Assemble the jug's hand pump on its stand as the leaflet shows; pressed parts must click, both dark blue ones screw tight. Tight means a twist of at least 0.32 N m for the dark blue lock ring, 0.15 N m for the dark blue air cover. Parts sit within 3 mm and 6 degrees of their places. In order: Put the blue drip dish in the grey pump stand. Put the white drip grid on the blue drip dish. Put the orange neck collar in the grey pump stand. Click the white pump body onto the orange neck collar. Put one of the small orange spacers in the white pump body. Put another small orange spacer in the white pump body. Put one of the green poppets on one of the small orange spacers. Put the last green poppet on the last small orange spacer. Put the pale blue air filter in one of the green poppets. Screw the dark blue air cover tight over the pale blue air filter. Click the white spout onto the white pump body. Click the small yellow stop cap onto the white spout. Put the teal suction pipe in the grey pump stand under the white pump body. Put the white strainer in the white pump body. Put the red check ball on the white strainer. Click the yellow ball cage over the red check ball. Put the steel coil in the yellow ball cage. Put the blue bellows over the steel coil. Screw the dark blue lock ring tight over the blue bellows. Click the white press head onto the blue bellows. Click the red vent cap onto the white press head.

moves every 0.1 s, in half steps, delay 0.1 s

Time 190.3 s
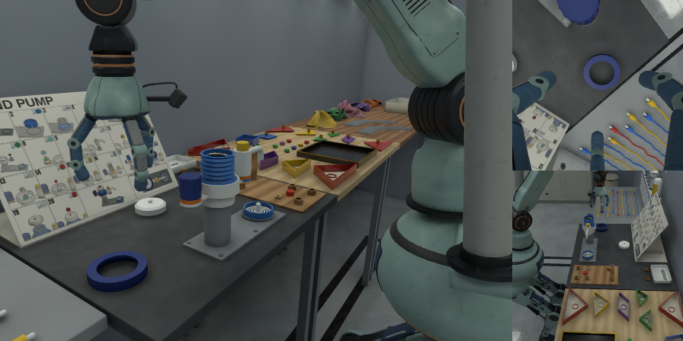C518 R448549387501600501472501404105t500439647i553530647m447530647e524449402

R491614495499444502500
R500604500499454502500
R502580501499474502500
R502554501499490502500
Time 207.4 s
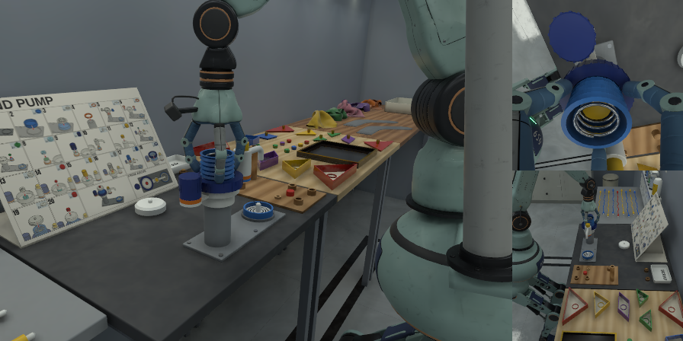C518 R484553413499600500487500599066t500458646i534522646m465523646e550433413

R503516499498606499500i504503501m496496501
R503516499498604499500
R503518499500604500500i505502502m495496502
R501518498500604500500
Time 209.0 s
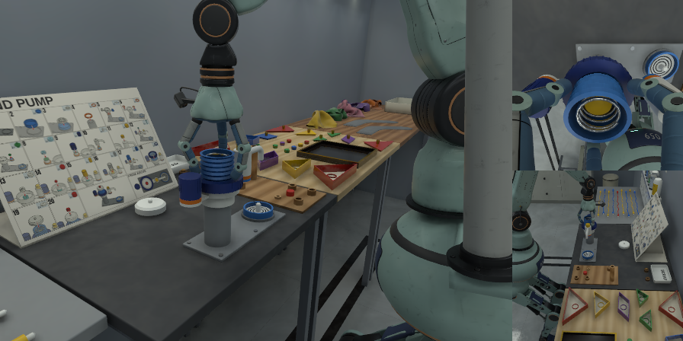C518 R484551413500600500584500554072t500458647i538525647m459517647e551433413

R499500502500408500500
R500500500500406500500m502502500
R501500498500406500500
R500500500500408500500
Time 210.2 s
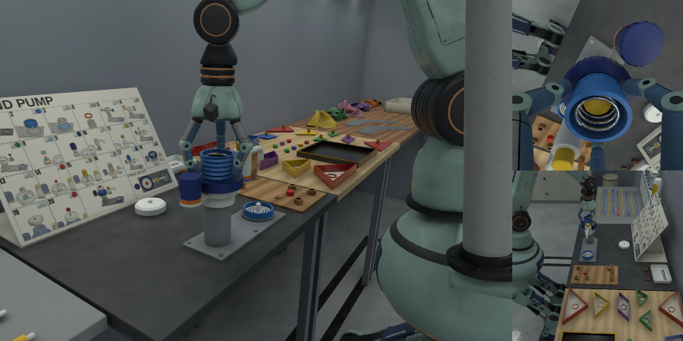C518 R484551413500600500411500545068t500458647i537522647m464521647e551433413

R500518500500512500500
R500510500500560500500
R500510500501588498500
R501510498501596498500i499502501m497498501
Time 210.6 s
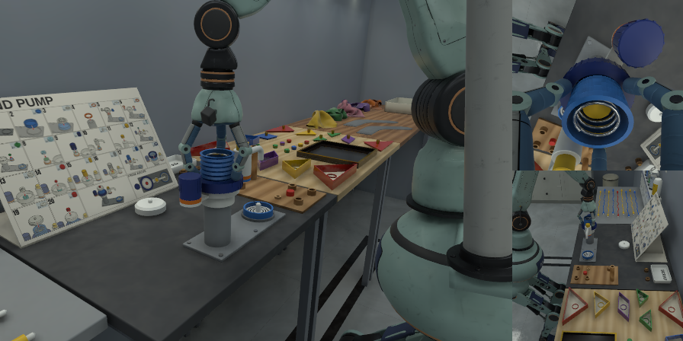C518 R484553413499600500421499562068t500458647i538519646m466523646e550433413

R502512501500598500500i498504501m497497501
R502512501500598500500i498504501m497496501
R504512501498598499500i498505501m496496501
R504514501498600499500i497506501m495496501
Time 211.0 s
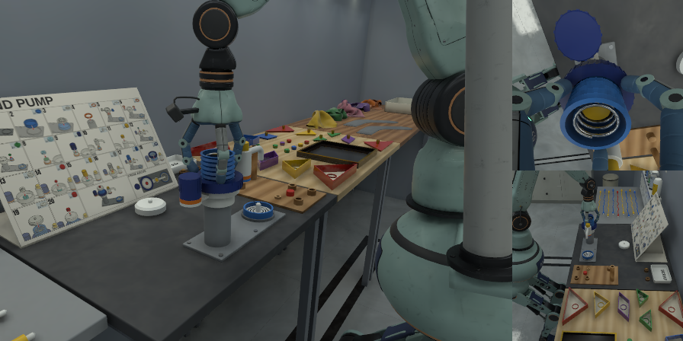C518 R484553413499600500480499598067t500458647i538516646m468526646e550433413

R504514499499600497500i497506501m492493501
R503516499501600498500i497507501m493495501
R504516499500600500500i497508501m493494501
R504516499498600499500i497509501m493493501
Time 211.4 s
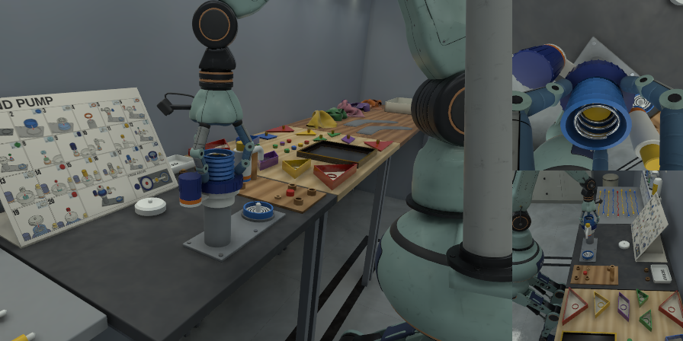C518 R484553413500600501549500587067t500458646i537518646m466524646e550433413

R503518499498600499500i498507501m492493501
R503518499498600499500i498508501m492492501
R503518497500580500500m492491502
R503518497501542498500t500501500i498510502m493492502
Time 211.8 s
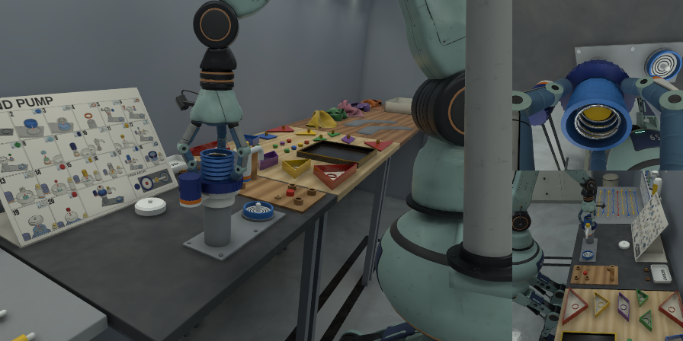C518 R484553413500600500594500535068t500457647i536518646m464522646e550433413

R503518497498514499500i499510502m493492502
hold
Ri499511501m492490501
Rt500495500i507516501m484494501
Ri508517501m483494501
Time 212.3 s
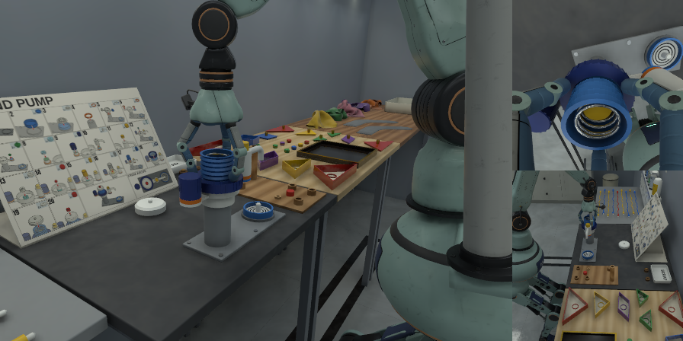C518 R484553413501600500596499527068t500456647i536519646m465523646e550433413

Rt500494500i509518501m481494501
Ri511519501m480495501
Rt500499500i512520500m479495501
Ri514521500m477495501
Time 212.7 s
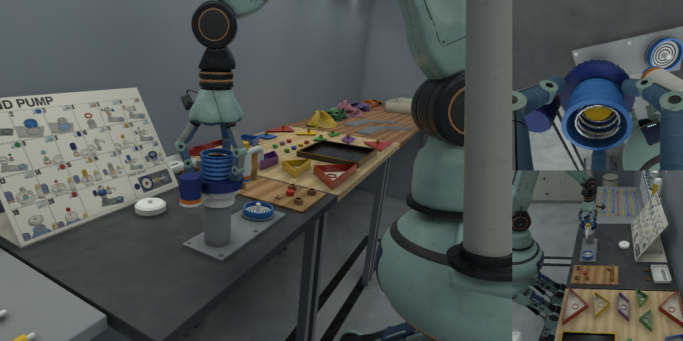C518 R484553413501600500596499527073t500450647i536520646m464524646e550433413

Ri514518499m476495500
Rt500501500i507509499m475496500
R501508496i506507499m473496500
R501490496m472497500
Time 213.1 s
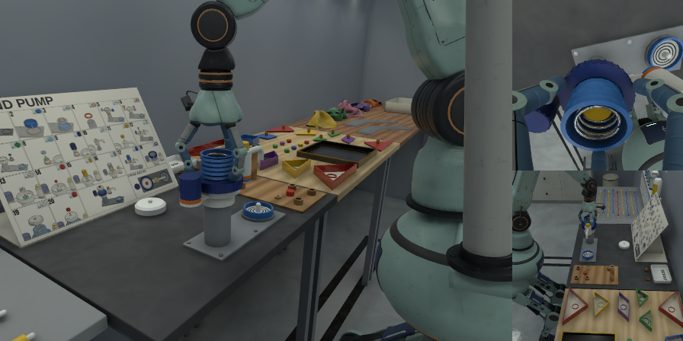C518 R484553413501600499596499527080t500450647i542530647m464523646e549434413

R501462496i505505499m472498500
R504432499i503503499m502503500
R492426510i500496500m515502501
R470444526502498501500i496491500m517501500
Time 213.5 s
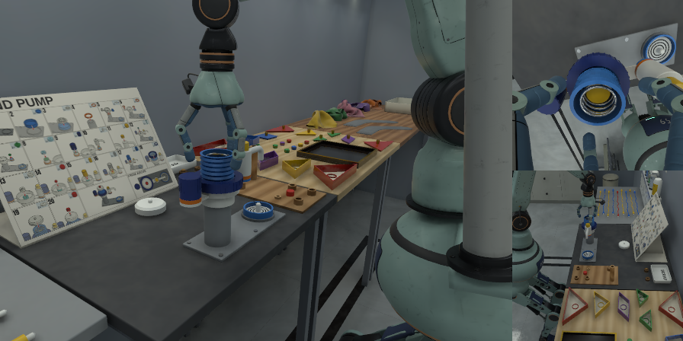C518 R484543413500600500597500525097t500451647i547535647m442521647e555431413

R445472545500490500500i496491500m512503500
R426494560500480500500i496494500
R416506569500472500500m503502500
R415512573500468500500i499499500
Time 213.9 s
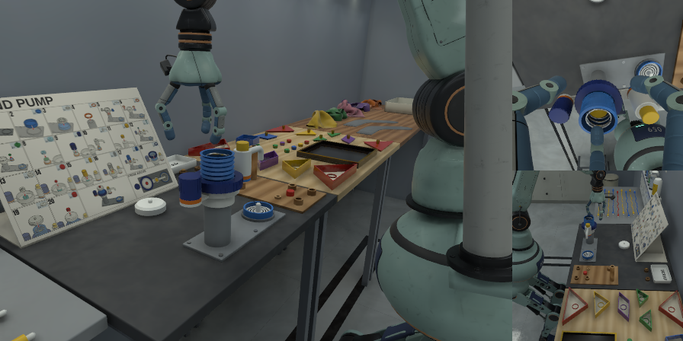C518 R471537424500600500593500536083t500451647i543525647m457525647e550433415

R415518573502468501500
R415524573502468501500
R418538570499466502500
R427558562499466502500
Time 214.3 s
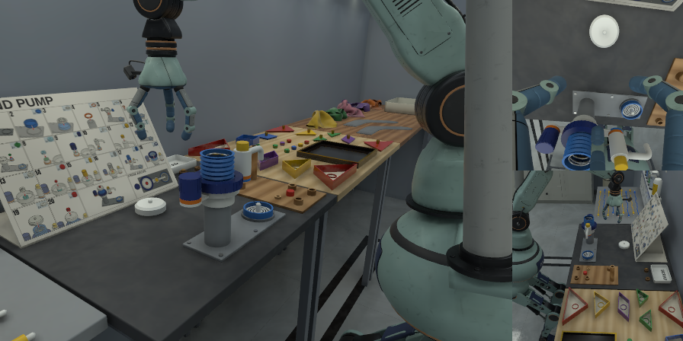C518 R453542440501600500582499558082t500451647i543525647m457525647e533444421

R442580548501468503500
R460598533501468503500
R477604518501470503500
R492602506502474501500
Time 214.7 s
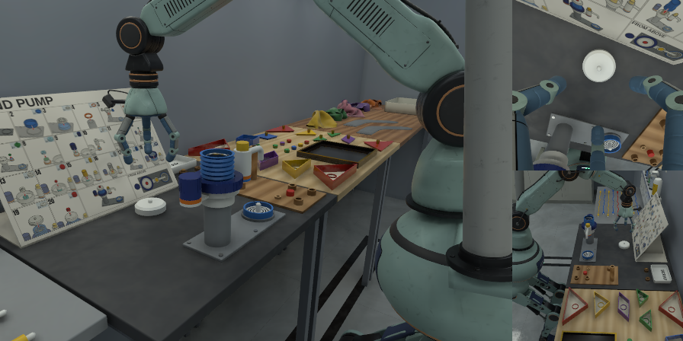C518 R441560449501600499565500576082t500451647i543525647m457525647e518459427

R498584499502482501500
R501562498
R502536501
R500512500499500502500
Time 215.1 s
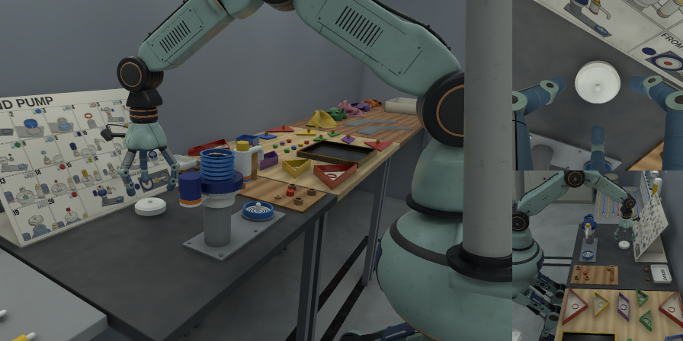C518 R441577450501600500556499583082t500451647i543525647m457525647e512468429

hold
hold
hold
R502512501
R502524501
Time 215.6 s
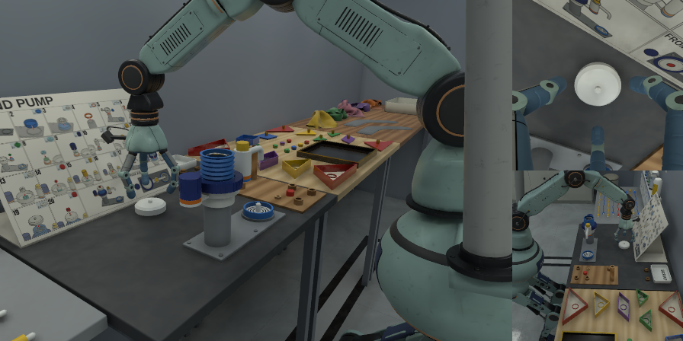C518 R441578450500600500556500583082t500451647i543525647m457525647e511469430

R500536500
R500544500
R500538500
R500526500
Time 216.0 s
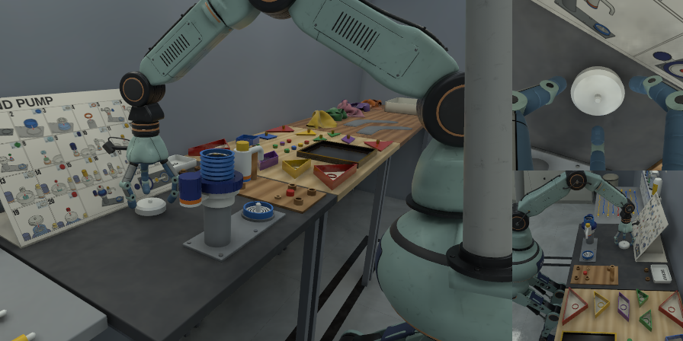C518 R441585450500600500556500583082t500451647i543525647m457525647e510472430

R500514500
hold
hold
hold
